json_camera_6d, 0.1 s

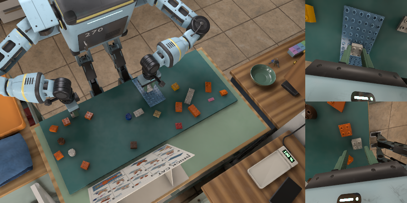R -385 40 1264, -4 46 89, -55 -75 36, 49. L -20 -76 1373, -4 46 89, -85 45 -27, 30. Base. Camera 2019, 4 -47 -88
{"right": {"position": [-0.385, 0.040, 1.264], "rotation": [-0.832, 0.478, -0.280, -0.553, -0.749, 0.364], "gripper": 0.049}, "left": {"position": [-0.020, -0.076, 1.373], "rotation": [0.526, 0.763, -0.376, -0.850, 0.451, -0.273], "gripper": 0.030}, "base": [0.000, 0.000, 0.000]}

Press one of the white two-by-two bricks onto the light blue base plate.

{"right": {"position": [-0.384, 0.041, 1.264], "rotation": [-0.832, 0.478, -0.280, -0.553, -0.750, 0.363], "gripper": 0.049}, "left": {"position": [-0.021, -0.069, 1.385], "rotation": [0.525, 0.768, -0.366, -0.850, 0.450, -0.274], "gripper": 0.019}, "base": [0.000, 0.000, 0.000]}
